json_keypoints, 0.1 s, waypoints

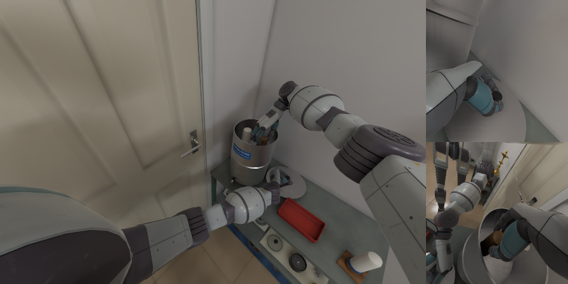R 773 47 320, 0 0 -100, -75 66 0, 41, tips 23 27 153, 30 88 155, 5 87 155. L 810 -150 42, 52 -67 -54, -79 -61 0, 11, tips 21 -36 153, 23 -80 154, 9 -56 78. Base. Camera 104 35 855, 68 30 -67, 41 -91 0
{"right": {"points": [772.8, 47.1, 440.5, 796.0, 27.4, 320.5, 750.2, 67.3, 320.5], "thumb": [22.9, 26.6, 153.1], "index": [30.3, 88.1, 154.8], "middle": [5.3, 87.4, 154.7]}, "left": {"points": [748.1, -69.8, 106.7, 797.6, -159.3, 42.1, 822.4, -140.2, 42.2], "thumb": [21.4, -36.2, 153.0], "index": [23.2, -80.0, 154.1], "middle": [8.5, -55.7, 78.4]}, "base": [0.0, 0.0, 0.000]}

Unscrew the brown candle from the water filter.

{"right": {"points": [772.2, 48.2, 441.5, 791.3, 31.2, 321.8, 755.1, 63.2, 321.2], "thumb": [22.8, 25.6, 153.1], "index": [30.3, 89.3, 154.8], "middle": [4.4, 87.5, 154.7]}, "left": {"points": [747.2, -70.5, 106.4, 801.8, -156.3, 41.9, 817.5, -144.0, 41.9], "thumb": [22.8, -65.1, 143.0], "index": [28.1, -52.0, 143.9], "middle": [8.5, -55.8, 78.4]}, "base": [0.4, -0.9, 0.001]}
